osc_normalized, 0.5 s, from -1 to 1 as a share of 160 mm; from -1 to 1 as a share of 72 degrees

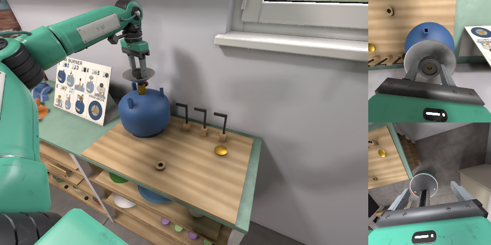R 489 -207 435, 0 0 -100, 0 -100 0, 110. L 640 533 296, 0 0 -100, 19 98 0, 54. Base. Head 29 38. Camera 132 43 569, 69 38 -62, 48 -88 0

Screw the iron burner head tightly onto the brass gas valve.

[0.000, 0.000, 0.000, 0.000, 0.000, 0.000, -1.00, 0.005, -0.002, -0.001, -0.001, -0.001, -0.779, 0.21, 0.000, 0.000, 0.000, 0.000, 0.000]
